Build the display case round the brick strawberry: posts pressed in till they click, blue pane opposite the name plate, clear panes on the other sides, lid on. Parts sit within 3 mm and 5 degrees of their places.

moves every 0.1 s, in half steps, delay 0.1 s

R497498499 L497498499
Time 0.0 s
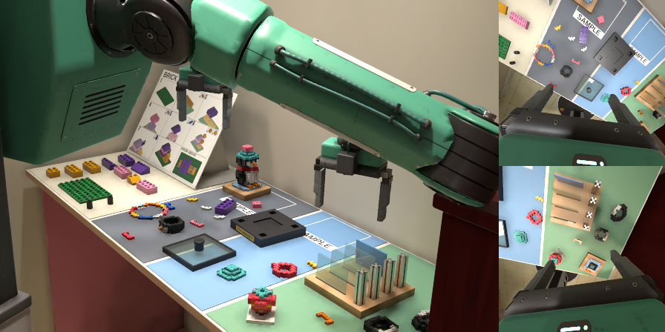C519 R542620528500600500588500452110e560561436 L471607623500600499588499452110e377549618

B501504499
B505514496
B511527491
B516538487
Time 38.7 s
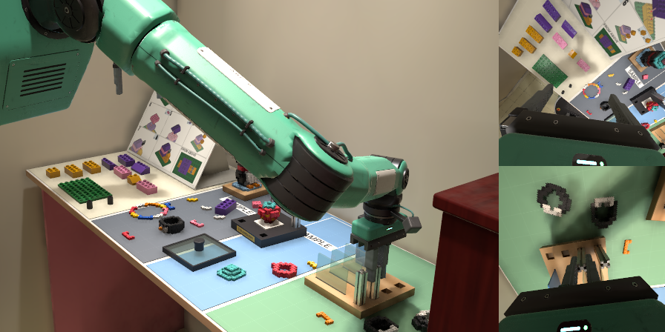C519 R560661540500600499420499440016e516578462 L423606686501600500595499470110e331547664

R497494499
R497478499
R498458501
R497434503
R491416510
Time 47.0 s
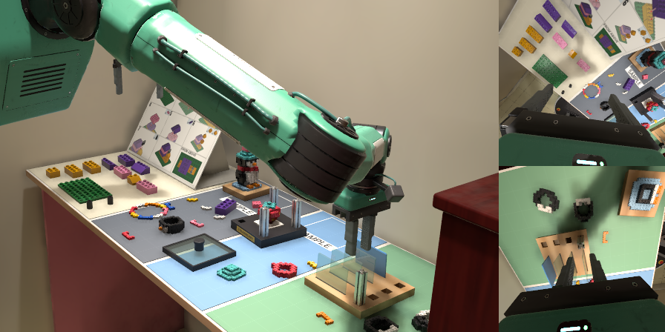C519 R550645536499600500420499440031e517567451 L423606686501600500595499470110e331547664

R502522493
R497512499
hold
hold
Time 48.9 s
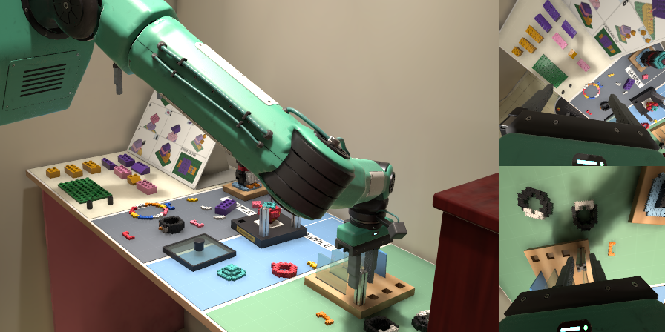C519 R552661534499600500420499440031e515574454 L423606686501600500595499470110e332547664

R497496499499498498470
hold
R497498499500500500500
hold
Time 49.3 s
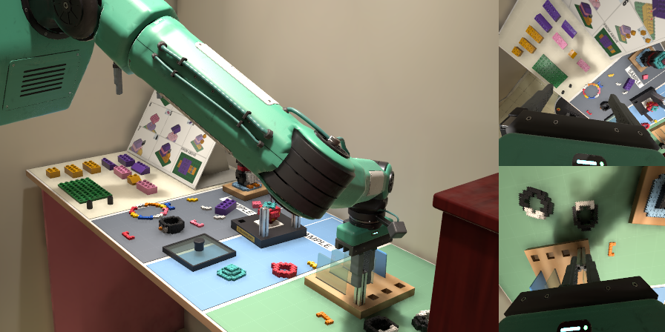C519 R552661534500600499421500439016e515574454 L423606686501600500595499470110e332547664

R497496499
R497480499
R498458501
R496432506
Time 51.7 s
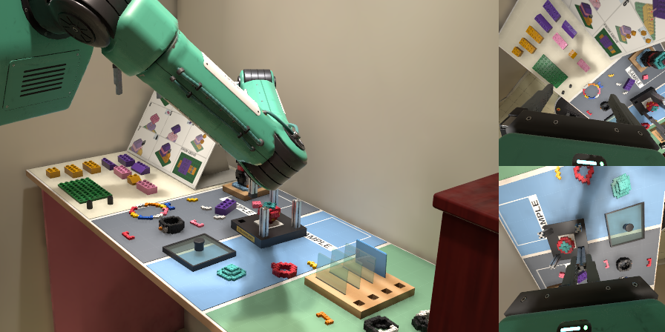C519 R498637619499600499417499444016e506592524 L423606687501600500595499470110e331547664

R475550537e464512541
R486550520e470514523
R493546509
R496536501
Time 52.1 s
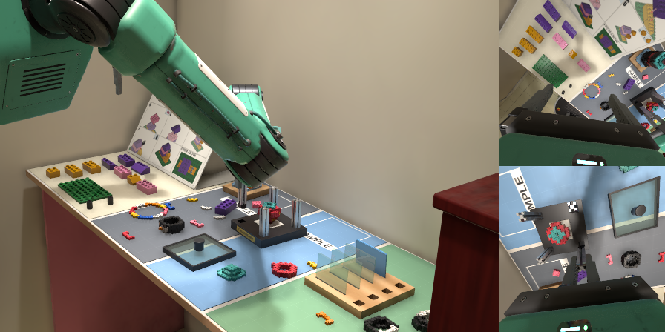C519 R493648627500600500417500445016e499594533 L423607687501600500595499470110e331547664

R499526498
R501512496
R499502496
hold
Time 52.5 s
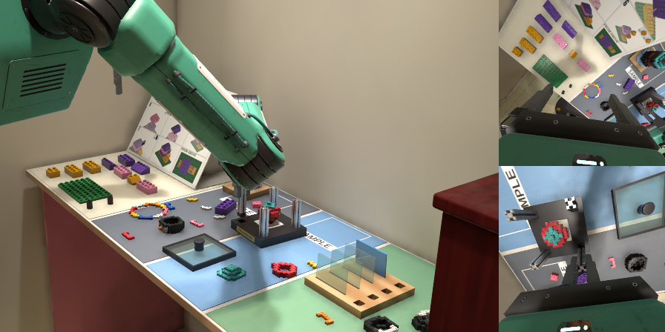C519 R492653628500600500417500445016e497596534 L423606687501600500595499470110e331547664

hold
hold
hold
R501498497
R503498497
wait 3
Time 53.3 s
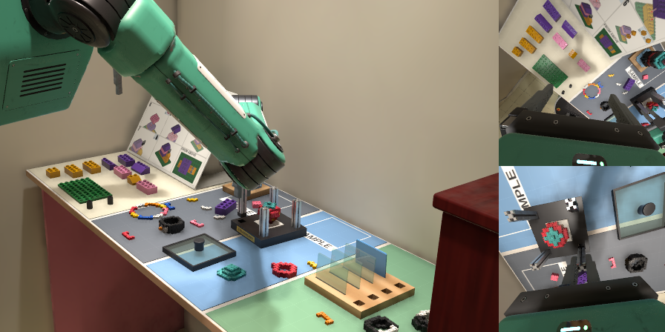C519 R493653627500600500417500445016e497596533 L423606687501600500595499470110e331547664

R499506496
R500516494498502501500
R500518494
R501516497500500500500
R499520498
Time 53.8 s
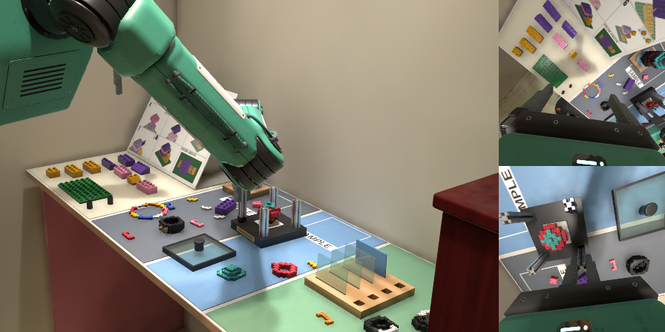C519 R493656627499600499416499445016e497596533 L423606687501600500595499470110e331547664

R499524496
R499522498
R501526496
R501528496
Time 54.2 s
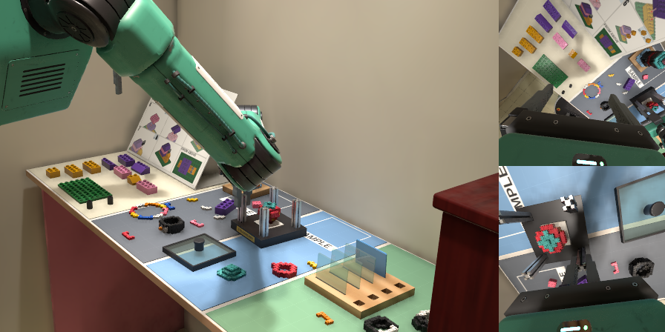C519 R493659627500600499416500445016e496596534 L423606686501600500595499470110e331547664

R501526496
R501518496
R501508496
R501500496
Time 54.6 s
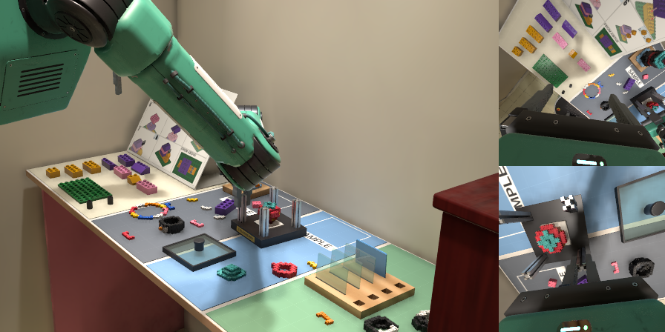C519 R493659627500600500416500445016e496596534 L423606686501600500595499470110e332547664

R501492496
hold
hold
R499494496
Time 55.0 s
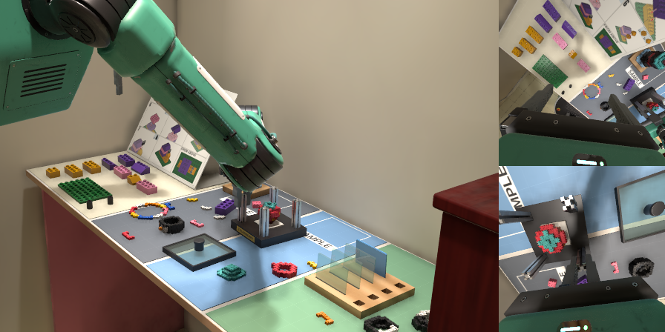C519 R493659627499600500416499445016e496597533 L423607687501600500595499470110e331547664

R499498498500500500515
hold
hold
hold
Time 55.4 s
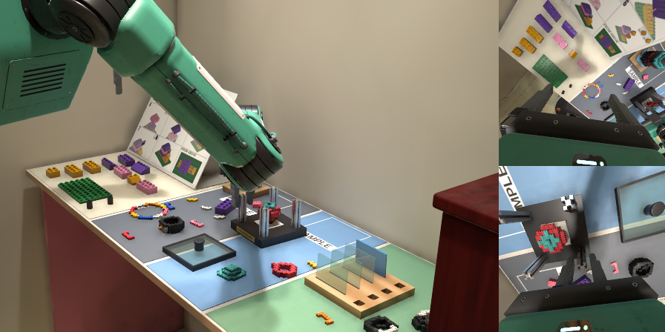C519 R493659627500600500417499445031e496596533 L423606687501600500595499470110e331547664

R499498498
R499482498e496500506
R501462496
R507444491
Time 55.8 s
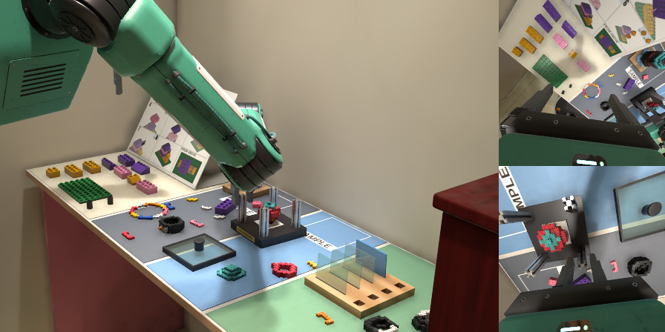C519 R493656627499600499416499445031e496596533 L423606687501600500595499470110e331547664

R519434482
R544446463
R566470442500498500500
R579486431e538490440
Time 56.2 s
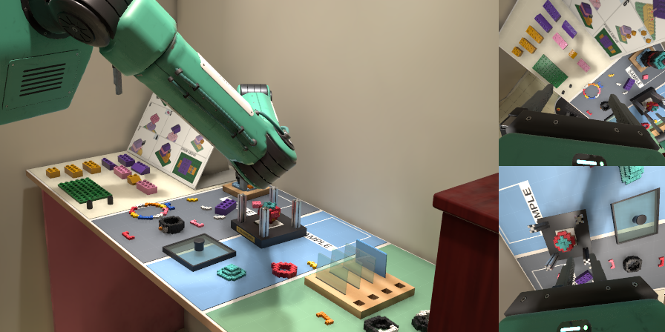C519 R500645621500600500417500445031e502594529 L423607687501600500595499470110e331547664

R579494429500498500500e532492440
R577498430e532486442
R578500432500498500497e533482444
R579500431500498500497e529482445
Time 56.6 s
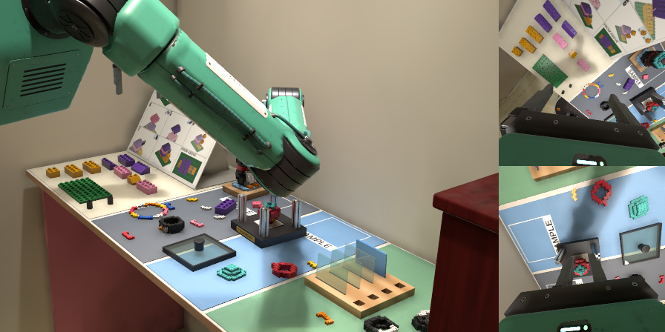C519 R517644606500600500417500444029e510591514 L423606686501600500595499470110e331547664

R578500432500498500500e526482448
R579500431e522480450
R578500432500498500500
R578502432
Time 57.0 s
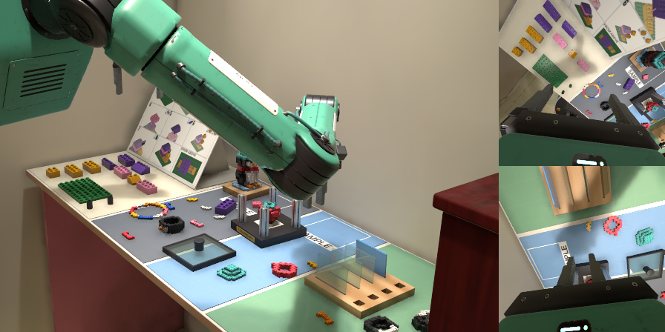C519 R535644592499600500418499442028e517587501 L423606686501600500595499470110e331547664

R576504432499498498500
R571504438499498498500
R564506443500498500500
R556508448500498500500
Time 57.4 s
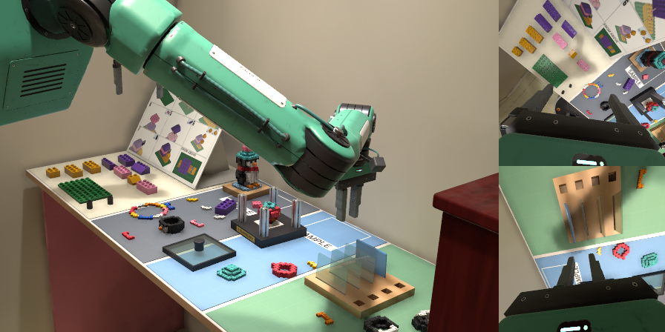C519 R552646578500600500419499441028e521581491 L423606686501600500595499470110e331547664

R548512455e502496487
R535518466
R524524477
R512524487
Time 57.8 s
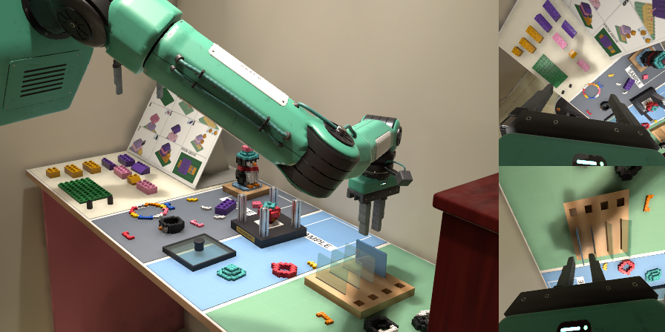C519 R562650569499600500420499440028e522579486 L423606686501600500595499470110e331547664

R502520495
R497510499
hold
R497498499
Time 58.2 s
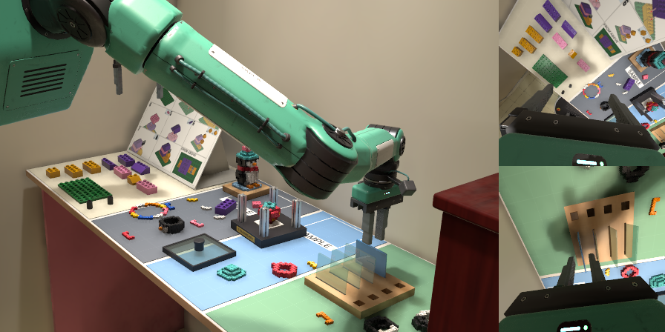C519 R563654568499600500420499440028e521580486 L423606686501600500595499470110e331547664

hold
R497498499500498500500
hold
R498504501
R499514504
R498524505502498499500
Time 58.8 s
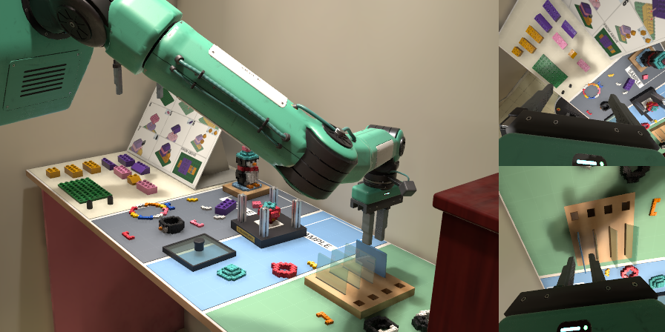C519 R563654568499600500420499440028e521580486 L423606686501600500595499470110e331547664

R499530503
R497532499
R497526499
R497516499
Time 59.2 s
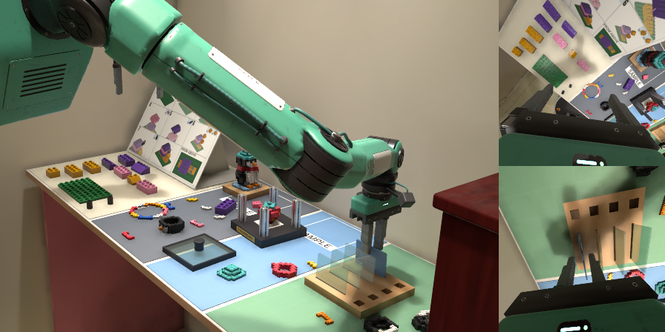C519 R563661569499600500421500439028e520583489 L423606686501600500595499470110e331547664

R499506498
hold
hold
R497498499499500498473
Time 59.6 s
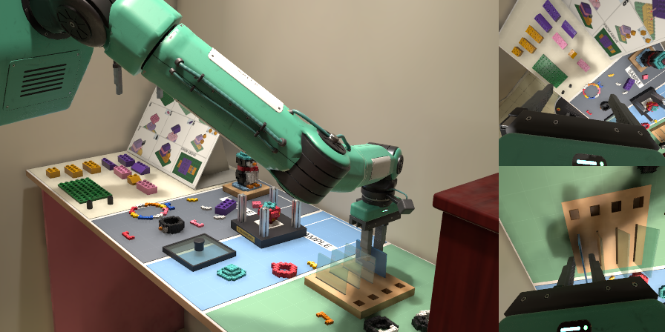C519 R563664569499600500421500439028e519583490 L423606686501600500595499470110e331547664

hold
R497496499500500500500
hold
R497488499
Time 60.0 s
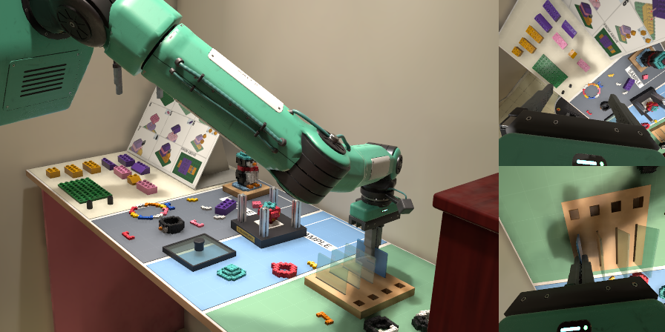C519 R563664569500600500421500439002e519583490 L423606686501600500595499470110e331547664

R497470499
R491450510
R479434529
R461434552500502500500
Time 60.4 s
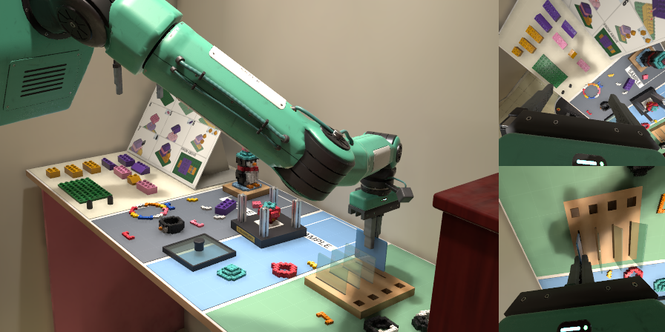C519 R562656571500600500421500439002e520581488 L423606686501600500595499470110e331547664

R448442570e498508547
R439454579500502500500
R439460584500504500500
R439466584
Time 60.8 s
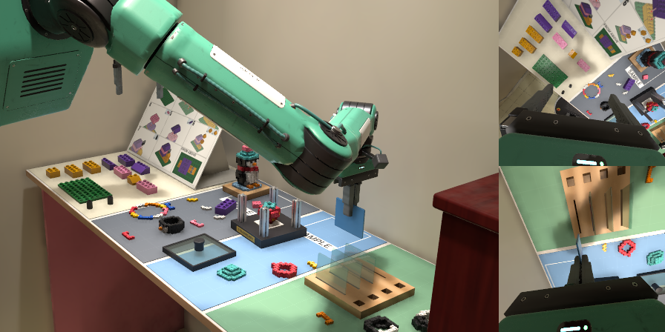C519 R551644586500600500420500440002e520582496 L423606687501600500595499470110e331547664

R437470584501502502500
R437472584501502502500
R437472584500502500500e475508585
R438474582500502500500e472506582
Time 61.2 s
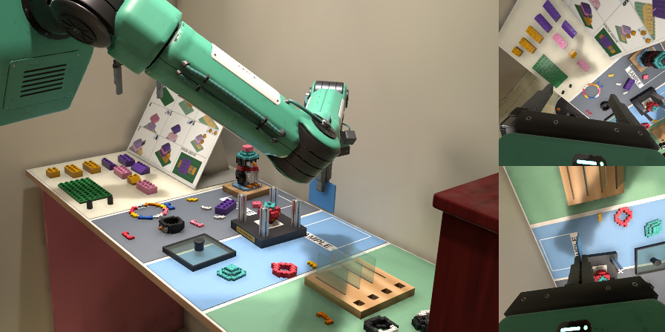C519 R537638605500600500419500442002e518583511 L423606686501600500595499470110e331547664

R440478577500502500500e473500580
R448482570500504500500e473498573
R454488561
R461498550
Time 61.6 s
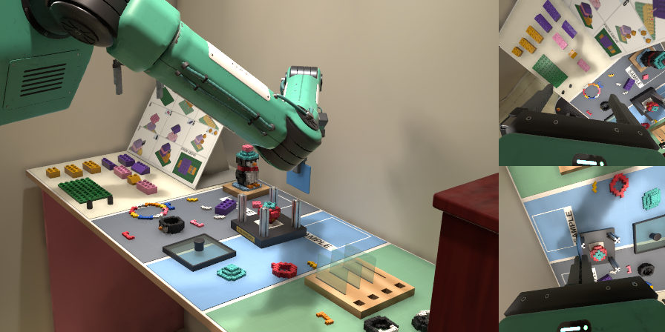C519 R525634622499600500417499444002e512584528 L423607687501600500595499470110e331547664

R468508541502500499500
R479516525
R491520510
R498518501
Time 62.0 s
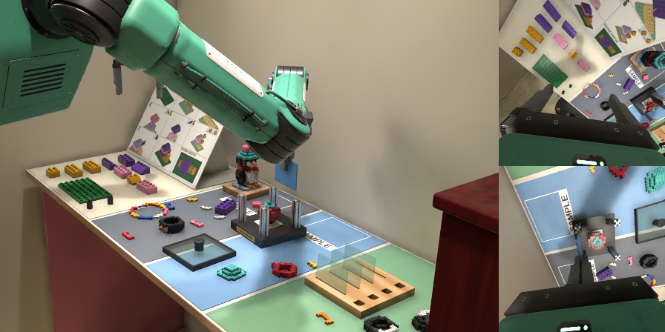C519 R519636630500600500417500444002e508584536 L423606687501600500595499470110e331547664

hold
hold
hold
R501506496500502500500
R501514496
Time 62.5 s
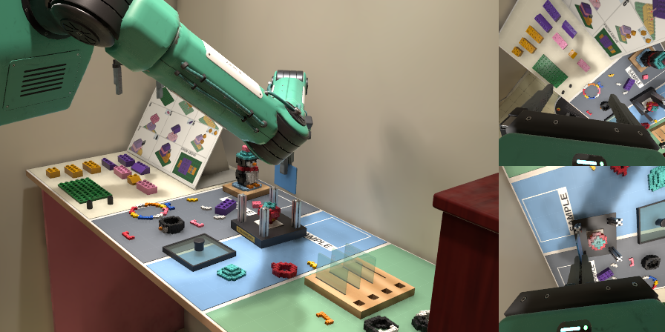C519 R519638630500600500417500444002e507584537 L423606687501600500595499470110e331547664

R501518496
R501518496
R499520498
R499526498
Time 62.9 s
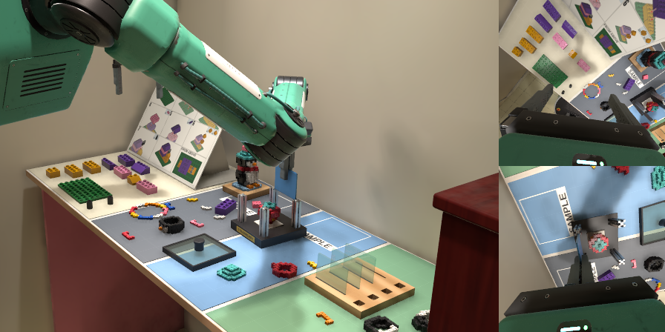C519 R519642630500600500417500445002e506585536 L423606687501600500595499470110e331547664

R499534496
R499540496
R499542496
R499542496
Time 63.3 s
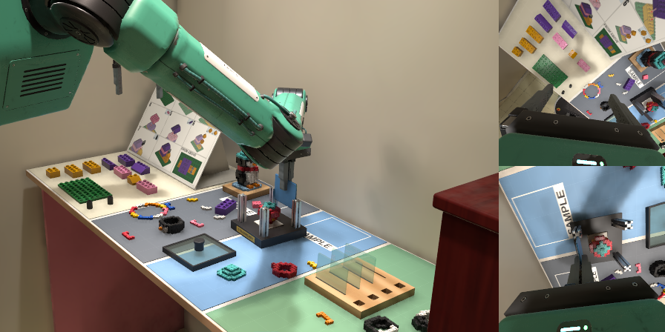C519 R519650630500600500417500445002e505587537 L423606687501600500595499470110e331547664

R499540496e481510518
R499534496497502499500e479508518
R499518496
R499504496500500500500
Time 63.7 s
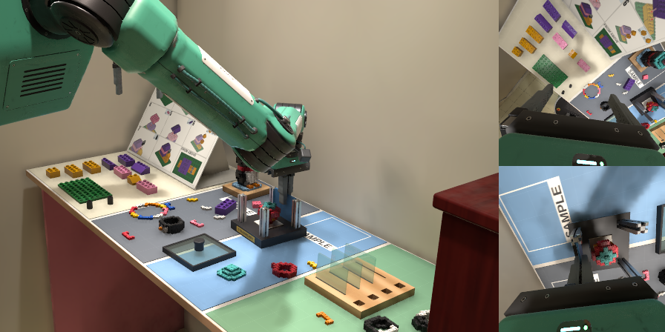C519 R519659630500600500417500445002e501589539 L423606687501600500595499470110e331547664

hold
hold
R501502496500500500516
hold
hold
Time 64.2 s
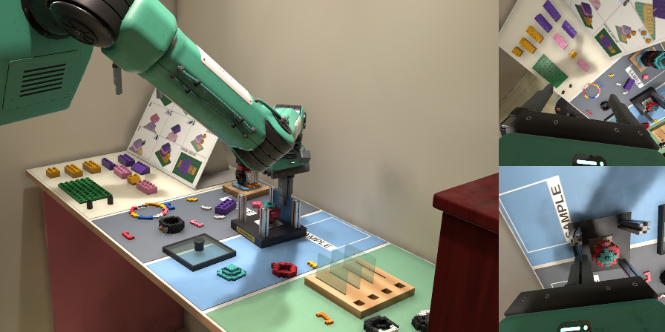C519 R519659630500600499417500445002e501589539 L423606687501600500595499470110e331547664

hold
R499488498
R499472498
R501452496
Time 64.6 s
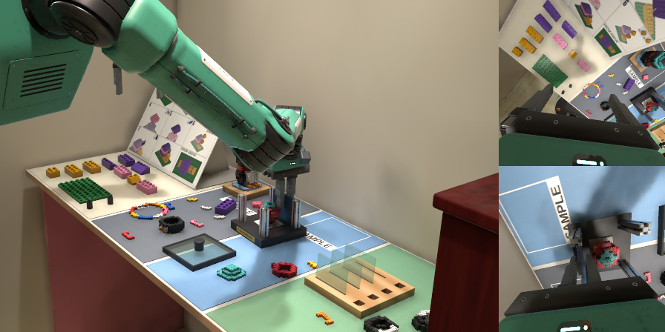C519 R519659630500600499417500445018e501589539 L423606687501600500595499470110e331547664

R503434490
R514436469
R531454438
R542474417501498502503e533502426
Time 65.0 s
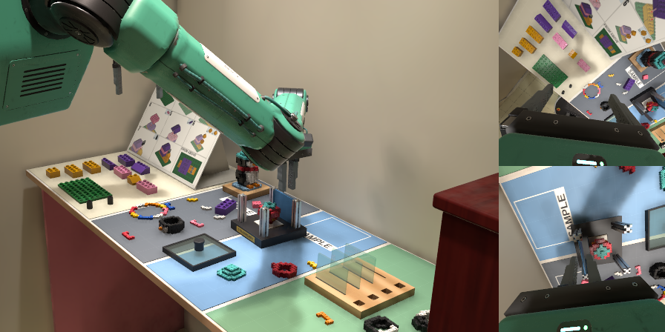C519 R521647627501600500417500445018e507587534 L423606687501600500595499470110e331547664

R546486409e529502422
R547494407500498500500e527498422
R546498409e525494423
R546500409500498500500e522492424
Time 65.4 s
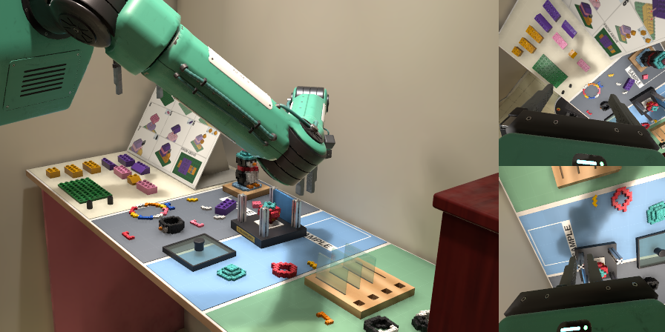C519 R531644608500600500417500444021e514587515 L423606686501600500595499470110e331547664

R544500410500496500500
R546500409498496501504
R546502409
R542502417500498500500
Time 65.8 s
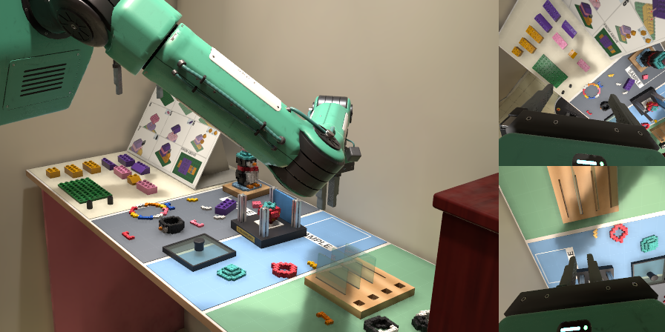C519 R541644588500600500419500442025e519584497 L423606686501600500595499470110e331547664

R538504423
R533508431500498500500
R529512439
R525516451e496498472
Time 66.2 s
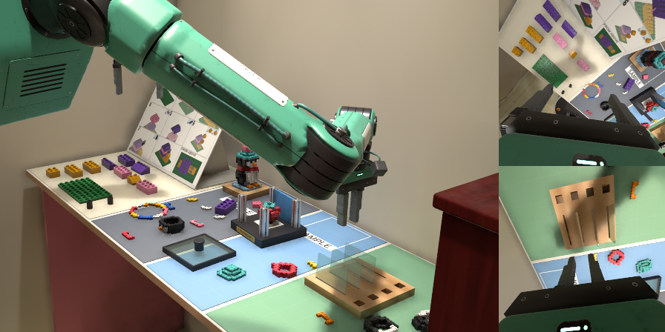C519 R550646571500600500420500440025e521579482 L423606686501600500595499470110e331547664

R519522464
R508524476
R503520490
R497514497
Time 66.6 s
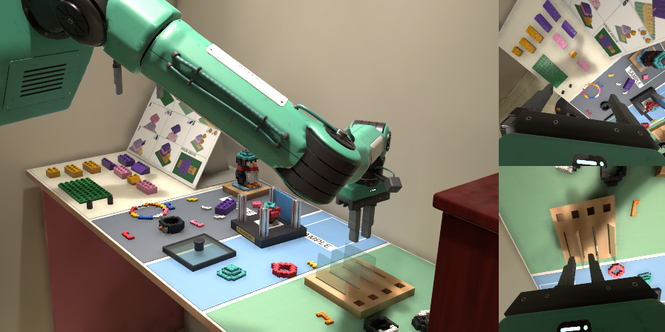C519 R555651563500600500420500440025e521578477 L423606686501600500595499470110e331547664

R496506499
hold
hold
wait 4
R496498501
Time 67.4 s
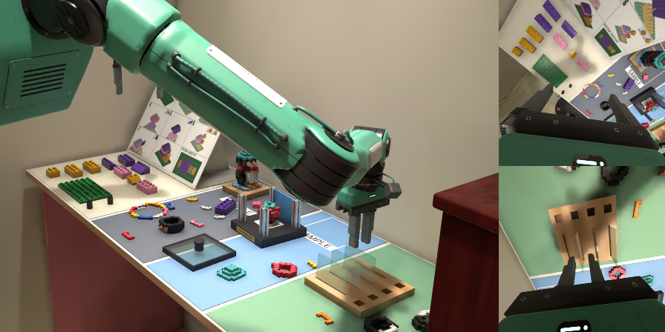C519 R555653563500600500420500440025e520579477 L423606686501600500595499470110e331547664

hold
hold
R499496498
R499504498500498500500
R501516497
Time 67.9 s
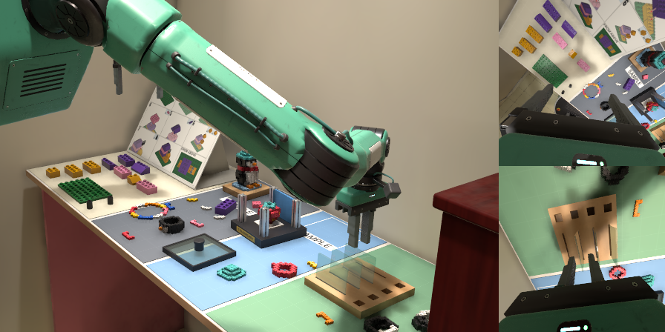C519 R555653563500600500420500440025e520579477 L423606686501600500595499470110e331547664

R500528500
R499534498
R499534498
R497528499
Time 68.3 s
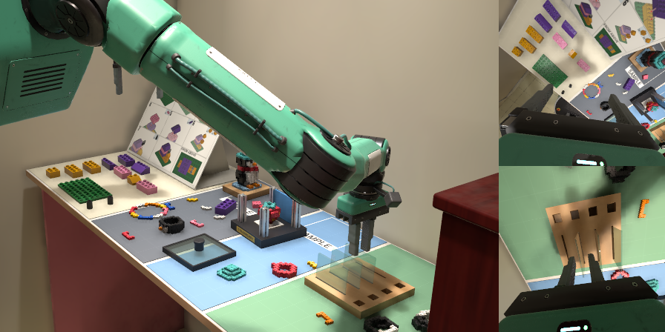C519 R555658563499600500420499440025e519581479 L423606686501600500595499470110e331547664

R497518499
hold
hold
R497496499502498499475
